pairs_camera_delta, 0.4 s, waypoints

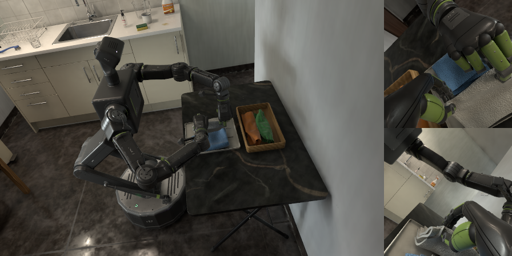R 36 -23 1445, 9 6 99, -13 -99 7, 7, tips 16 38 123, 24 58 125, 6 62 125, -10 43 56, -22 42 51. L 162 -38 1445, 12 38 92, -10 -91 39, 6, tips 17 -36 124, 24 -57 124, 6 -58 124, -10 -43 56, -22 -42 51. Base. Camera 1029, -15 -73 -66

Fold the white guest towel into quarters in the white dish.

R: position x=+0 y=+7 z=-1 rotation rx=+0.2 ry=-0.1 rz=-0.2 grip=-7 thumb thumb_x=+1 thumb_y=+12 thumb_z=-4 index index_x=-1 index_y=-6 index_z=-2 middle middle_x=-1 middle_y=-9 middle_z=-3 ring ring_x=+0 ring_y=+0 ring_z=+0 little little_x=+0 little_y=+0 little_z=+0 | L: position x=+1 y=+5 z=-1 rotation rx=+0.2 ry=+0.0 rz=-0.1 grip=-6 thumb thumb_x=+0 thumb_y=-13 thumb_z=-4 index index_x=-1 index_y=+5 index_z=-2 middle middle_x=+1 middle_y=+4 middle_z=-2 ring ring_x=+0 ring_y=+0 ring_z=+0 little little_x=+0 little_y=+0 little_z=+0 | base forward=+0 left=+0 turn_left=+0.0
